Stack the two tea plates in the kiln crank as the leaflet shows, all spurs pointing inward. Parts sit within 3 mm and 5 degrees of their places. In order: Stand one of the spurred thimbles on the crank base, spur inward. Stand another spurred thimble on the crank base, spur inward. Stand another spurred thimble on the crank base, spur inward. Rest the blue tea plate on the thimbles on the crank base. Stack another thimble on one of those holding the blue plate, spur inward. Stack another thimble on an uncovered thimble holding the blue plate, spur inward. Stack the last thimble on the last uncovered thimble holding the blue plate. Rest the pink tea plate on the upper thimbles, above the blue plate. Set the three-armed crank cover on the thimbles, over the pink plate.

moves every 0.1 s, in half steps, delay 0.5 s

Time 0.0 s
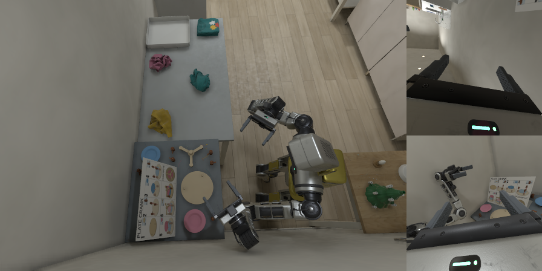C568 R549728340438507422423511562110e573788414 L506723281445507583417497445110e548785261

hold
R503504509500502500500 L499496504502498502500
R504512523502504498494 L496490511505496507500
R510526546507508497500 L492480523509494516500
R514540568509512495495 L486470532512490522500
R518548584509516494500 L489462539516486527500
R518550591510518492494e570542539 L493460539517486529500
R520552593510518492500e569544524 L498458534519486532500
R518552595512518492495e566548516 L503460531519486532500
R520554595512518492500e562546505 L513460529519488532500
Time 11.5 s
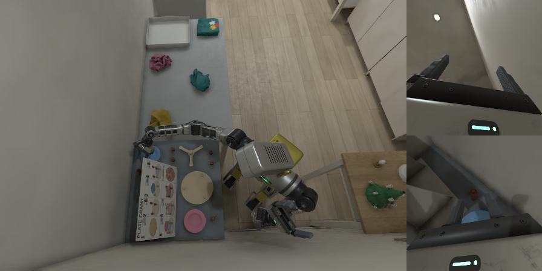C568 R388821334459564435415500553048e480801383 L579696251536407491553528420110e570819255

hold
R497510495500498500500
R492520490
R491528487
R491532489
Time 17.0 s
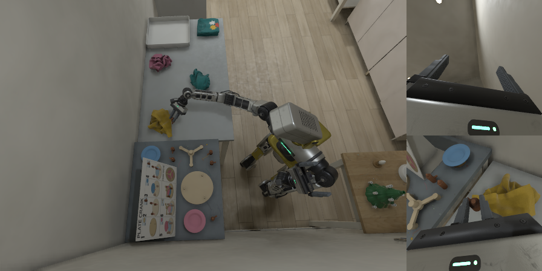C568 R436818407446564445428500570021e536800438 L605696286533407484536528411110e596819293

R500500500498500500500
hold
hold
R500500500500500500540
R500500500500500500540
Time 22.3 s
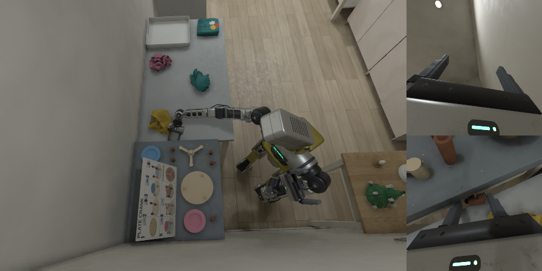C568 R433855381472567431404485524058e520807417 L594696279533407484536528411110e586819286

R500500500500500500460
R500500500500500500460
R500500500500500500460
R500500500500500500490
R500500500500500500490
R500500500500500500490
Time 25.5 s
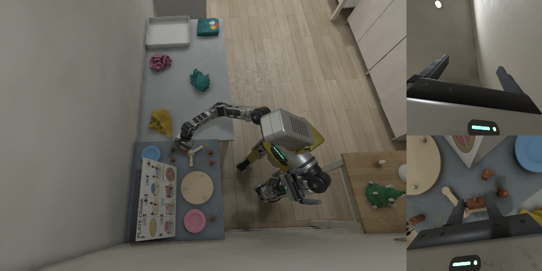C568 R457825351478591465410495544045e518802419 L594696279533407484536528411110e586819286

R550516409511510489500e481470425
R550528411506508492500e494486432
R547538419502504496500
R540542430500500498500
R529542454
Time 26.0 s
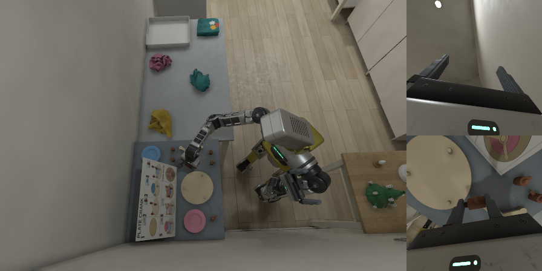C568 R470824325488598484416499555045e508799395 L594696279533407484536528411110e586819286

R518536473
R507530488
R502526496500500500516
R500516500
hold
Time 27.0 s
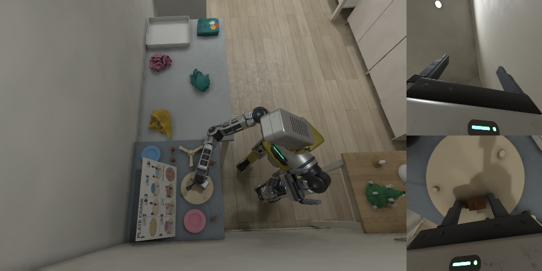C568 R483839301492599489419500558061e509800375 L594696279533407484536528411110e586819286

R500482500
R500464500
R500454498500498500500
R502458500502496498500
R504474500506488496500
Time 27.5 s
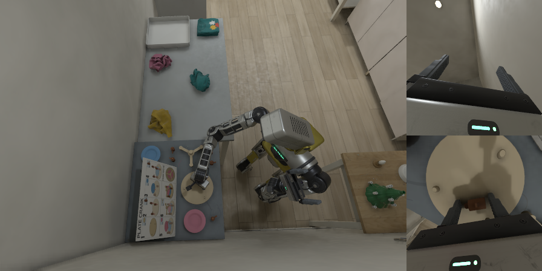C568 R483839301492599489419500558061e509800375 L594696279533407484536528411110e586819285

R504490500508480495497
R506498500512472493500
R506498498514468493500
R508500499514466493500e491468479
R508500500514464495500e487460481
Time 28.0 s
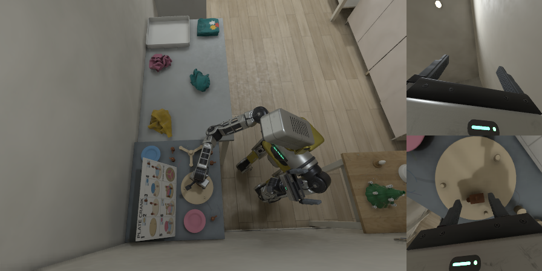C568 R484830301493599490417500556061e508796374 L594696279533407484536528411110e586819285

R506498502516464495500e491460481
R506498500516466497497
R506500500516466497500e497466476
R504500502516464499500
R502498500516464501500e499464476
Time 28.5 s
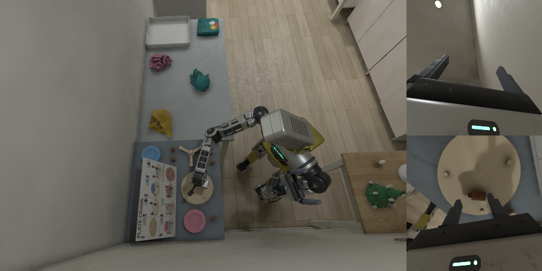C568 R485829301501600501405500531058e506790368 L594696279533407484536528411110e586819286

R504498500518466501497
R502496500518466503500e504472472
R502498500516466503500e503474478
R502498500516466503500
R502498500516466505500
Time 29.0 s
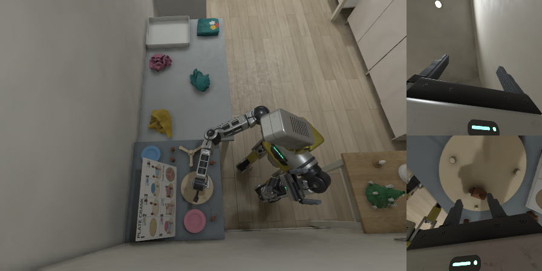C568 R487829302500599517400500498055e505781363 L594696279533407484536528411110e586819286

R502498500516464507500e505480484
R500498498516464507496
R500498498515466509500
R500498498513466509500
R500496498513466511500
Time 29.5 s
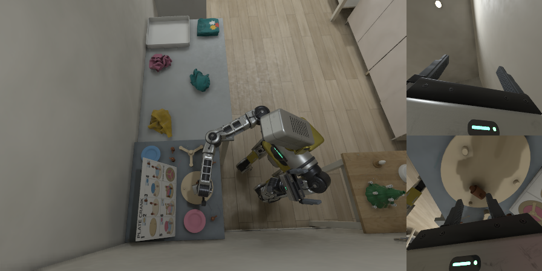C568 R487829302489594531406500467052e506774356 L594696279533407484536528411110e586819286

R500496496511466511500
R500498496509470511500
R498500496509474509497
R498506498506482506497
R500512498502492504500
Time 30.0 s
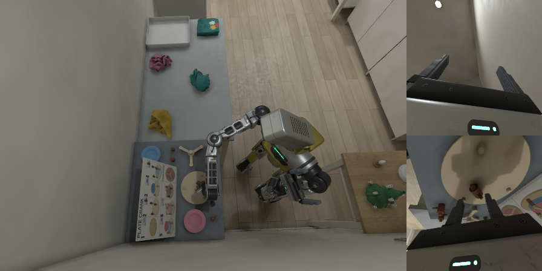C568 R487828301470588537422500438048e507770353 L594696279533407484536528411110e586819285

hold
R500504500
hold
hold
hold
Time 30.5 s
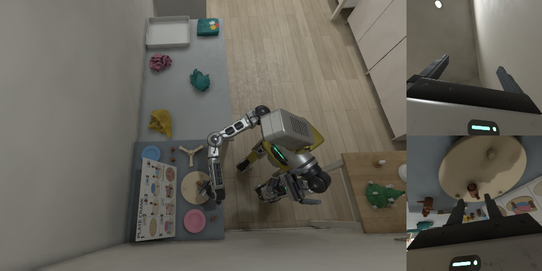C568 R487828301455582535438500421045e508769352 L594696279533407484536528411110e586819285

hold
R500512502
R498522502
R496530504
R498532504
R498530504
R498526502502498498500
R498514502
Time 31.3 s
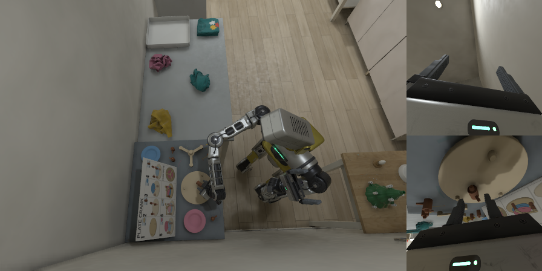C568 R487830301455582535438500421045e508770352 L594696279533407484536528411110e586819285

R500504500500500500500
hold
R500500500500500500460
R500500500500500500460
R500500500500500500463
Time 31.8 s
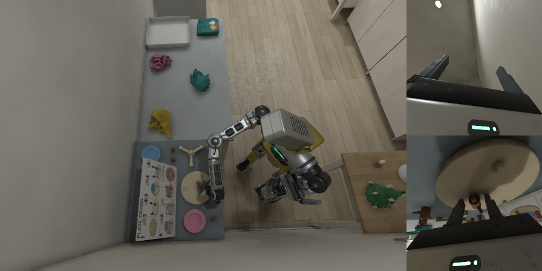C568 R486838302455582536439501421045e508774352 L594696279533407484536528411110e586819285

hold
hold
hold
R500486500
R500472500496502498500
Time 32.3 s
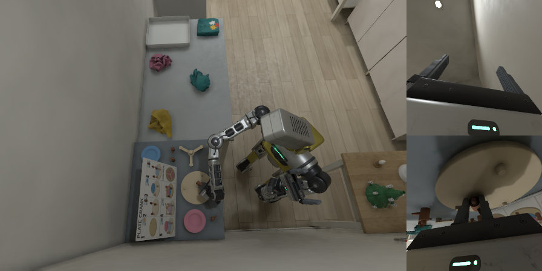C568 R486839302455582536439501421022e508774352 L594696279533407484536528411110e586819285

R500472498493504492500
R504482498489508485500
R504486498483512481500
R504486498479514477500
R504486498478514475500
R506488496476514474500
R506492494473514476500
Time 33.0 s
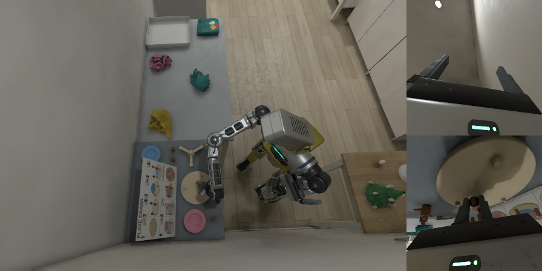C568 R487835301458584534438500422022e507772353 L594696279533407484536528411110e586819285

R504496494473514476500
R504500494473516476500
R504500494473516478500
R504500494473514478500
R502500494471514478500
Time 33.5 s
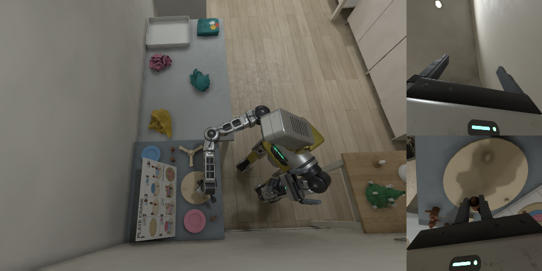C568 R488831301480596520429500430022e504771361 L594696279533407484536528411110e586819285

R502500494471514480500
R502498494471514482500
R502498492471514482500
R502498492469514482500
R500496494469516484500
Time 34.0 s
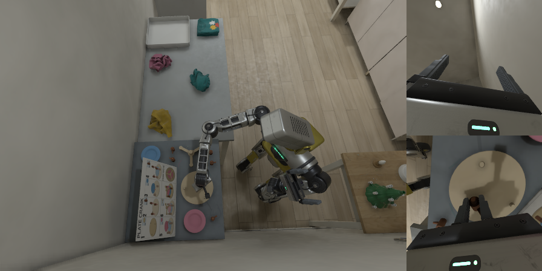C568 R489830299503600497420500441022e501775372 L594696279533407484536528411110e586819285

R500496494469516484500
R500496494469514486500
R500496492467514486500
R498494494467514486500
R498494494467514488500
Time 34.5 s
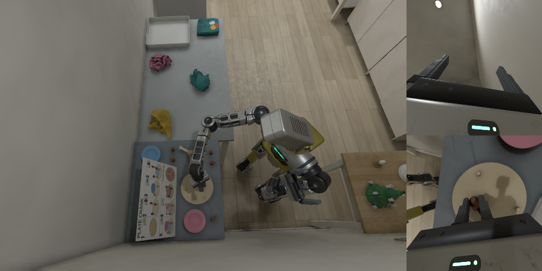C568 R490830297518593468412500452022e501781384 L594696279533407484536528411110e586819285

R498494494469514490500
R498494494471514490500
R498494496478510493500
R498498500486506497500
R498498500492504500500
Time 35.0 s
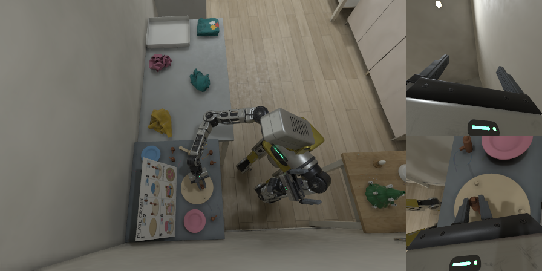C568 R490829296523576440406500465022e503788396 L594696279533407484536528411110e586819285

R500500500
hold
hold
hold
R507500480500498500500e493496486
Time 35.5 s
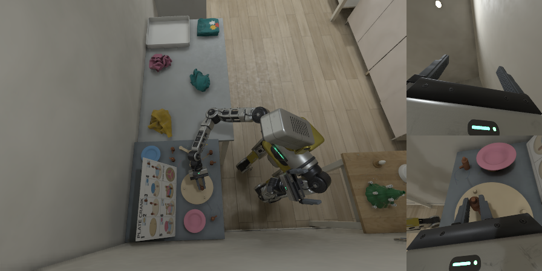C568 R489827294521559422403500475022e507794403 L594696279533407484536528411110e586819285

R512500461
R515502445
R516504443
R513510455
R508518474
R503524490
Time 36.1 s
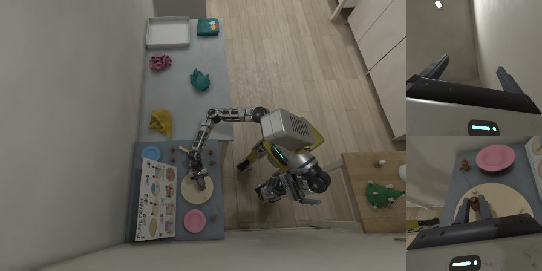C568 R490827293520558421403500475022e507794403 L594696280533407484536528411110e586819285

R500524498
R502518500
hold
hold
R502504500500500498524
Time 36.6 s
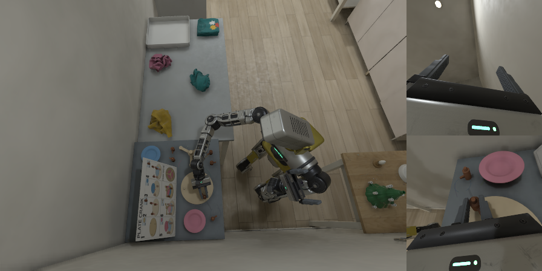C568 R493829281521558421403500475022e506796392 L594696279533407484536528411110e586819286

hold
hold
hold
hold
hold
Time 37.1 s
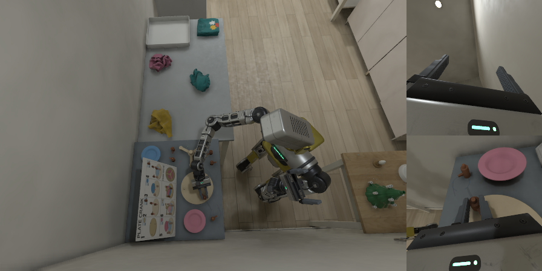C568 R493832281520557421403500475022e507797392 L594696279533407484536528411110e586819286

R498482504
R496464508
R492452507500502502500
R490452501500506500500
R481462483502516500500
R472472464502526500500
R465474450502534500500
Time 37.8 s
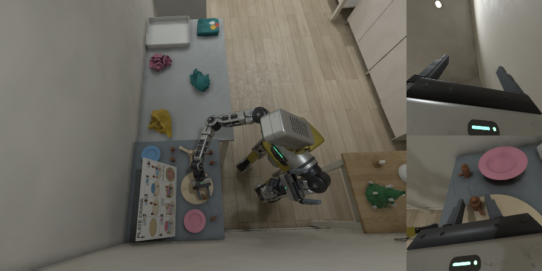C568 R493832281521557421403501475046e507797392 L594696279533407484536528411110e586819286

R461472445502538500500
R459470443502538500500
R459472443502538500500
R461474445502538500500
R463474452502536498500
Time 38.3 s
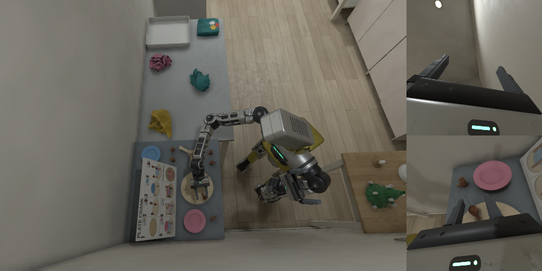C568 R489821278512558419401500486046e504791391 L594696279533407484536528411110e586819286

R472480464502528498500
R481488477502518500500
R491494489500510500500
hold
hold
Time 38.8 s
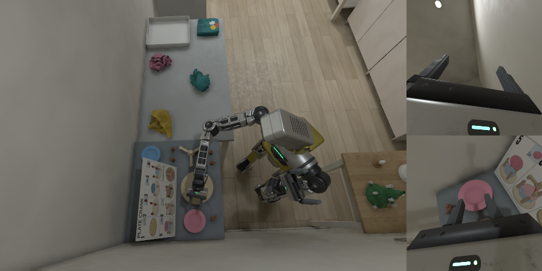C568 R478813263484560422402500520046e503786377 L594696279533407484536528411110e586819286

hold
B499500501
B490500508
B475500522
R506496500 B461499534
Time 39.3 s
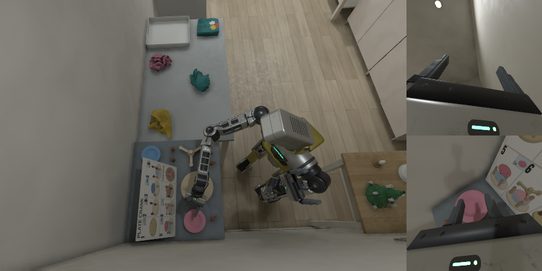C568 R474810257472561425406501535046e504783369 L594696279533407484536528411110e586819286

R508494499 B454498540
B457498537
L498500500 B468499528
B485500513
R494504501
hold
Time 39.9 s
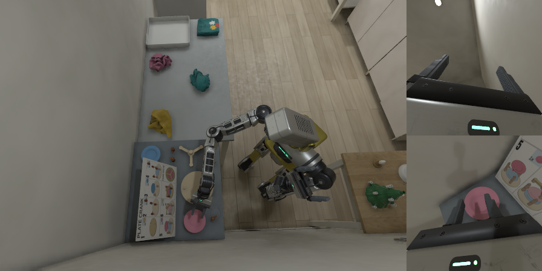C568 R487810255477561424405501530046e510784368 L605696283534407486541528413110e597819289

R498502500 L496500499
hold
hold
hold
hold
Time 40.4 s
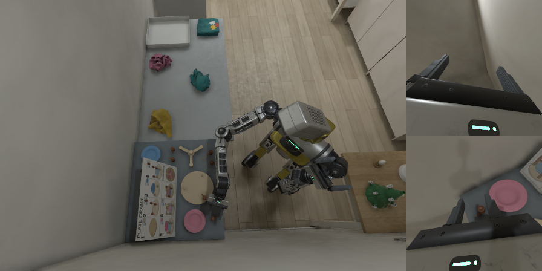C568 R507810253483561422402500522046e520783367 L623696292535407489548528417110e613819297

hold
R500516500
R498536502
R497560504
R497572504
R498566502500500502500
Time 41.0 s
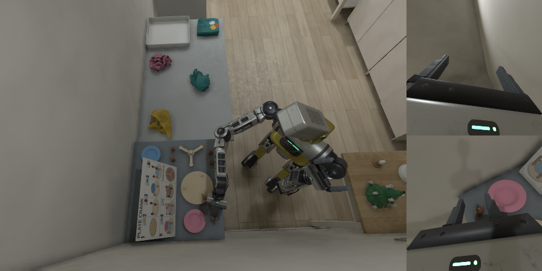C568 R506810253483561422402501522046e520784367 L622696291535407489548528417110e613819296

R498546502
R500522502
hold
hold
R500502500
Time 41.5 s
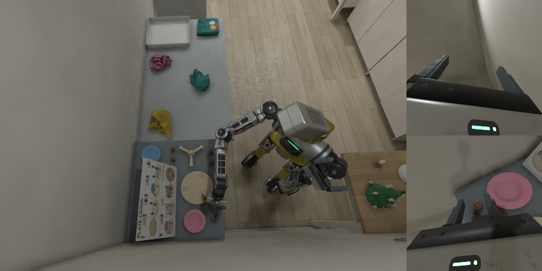C568 R505821253483561422402501522046e521789368 L622696291535407489548528417110e613819296

hold
R499510494
R500518490502502500500
R501528486
R499532485
R496532489
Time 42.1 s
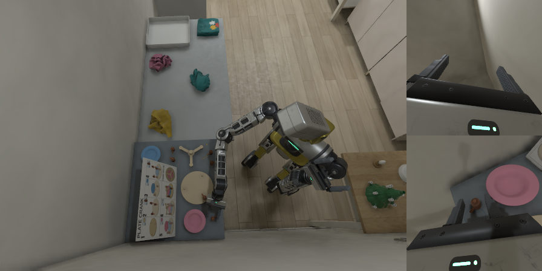C568 R505828253482560422402500522046e523792368 L622696291535407489548528417110e613819296

R498524491
R499512496
R500504498
hold
R500500500500500500460
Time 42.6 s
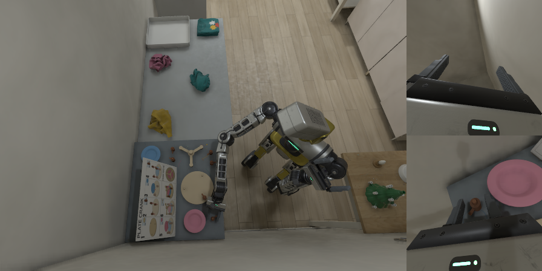C568 R505834250482561423403500523046e525793364 L622696291535407489548528417110e613819296

R500500500500500500460
R500500500500500500472
hold
hold
hold
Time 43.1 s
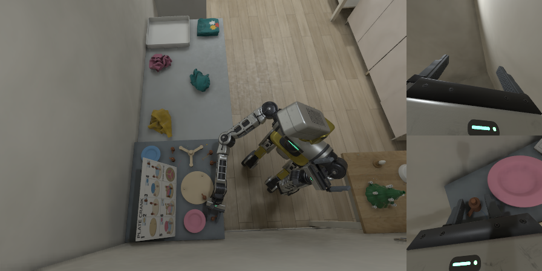C568 R505837249482561423403500523043e527794363 L622696291535407489548528417110e613819296

R498486502
R495468505500502500500
R482448519500508500500
R471440533500512500500
R455442550500518500500
R444452562500524500500
R434470572500526500500
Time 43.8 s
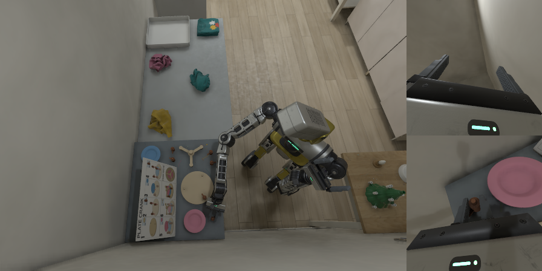C568 R504835250482561423403500523023e526794363 L622696291535407489548528417110e613819296

R431490576500528500500e481492555
R431504578500530500500
R433512576500528500500
R438524573500526500500
R446530563500522500500
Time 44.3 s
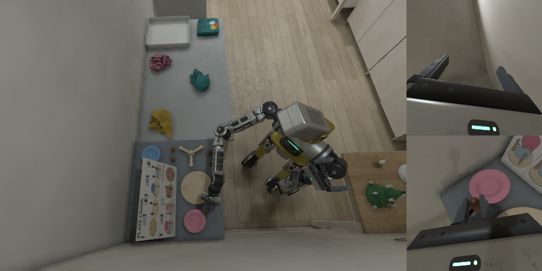C568 R493821262469561427408499538023e520790372 L622696291535407489548528417110e613819296

R462530545500516500500
R476522528500510500500
R489512514502506500500
hold
R500500498
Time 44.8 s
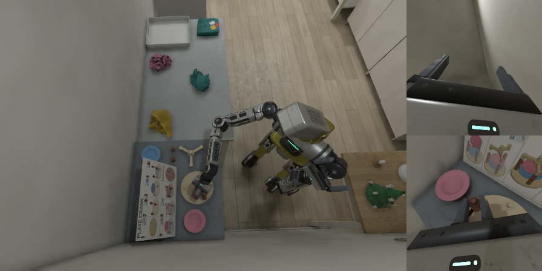C568 R476824282452561437420500560023e517790387 L622696291535407489548528417110e613819296

R500500498
R498500502
R484500509
R468502518498500500500
R452502525
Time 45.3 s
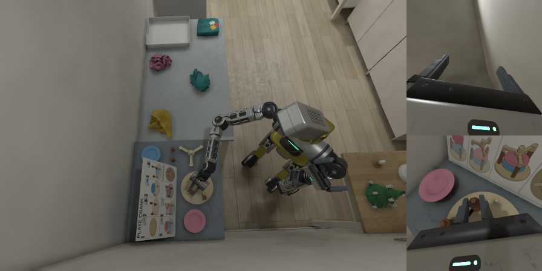C568 R471828288448561441425499566023e517792390 L622696291535407489548528417110e613819296

R445502530498498500500
R457508522
R477516514
R491524506
R498524502
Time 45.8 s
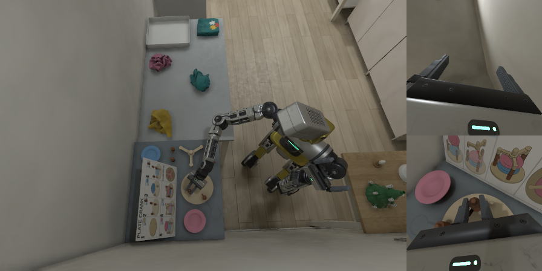C568 R467828290448561440424500566023e517792391 L622696291535407489548528417110e613819296

R500516500
hold
hold
hold
R502500498500500500523
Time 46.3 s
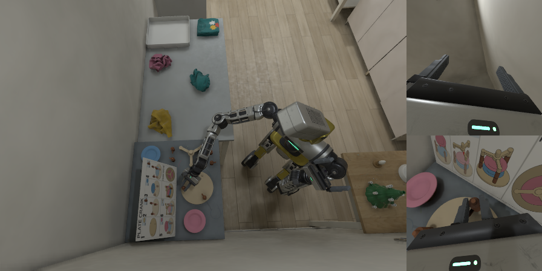C568 R458832294448561439424500565023e517791393 L622696291535407489548528417110e613819296

hold
hold
hold
hold
hold
R501484504
